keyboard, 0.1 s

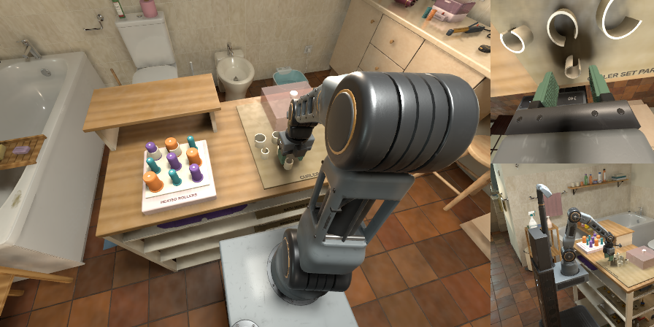R 152 547 413, -1 100 0, 97 1 23, 53. Base. Camera 620, 0 82 57, 100 0 0

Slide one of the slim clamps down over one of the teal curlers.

> f5 x12
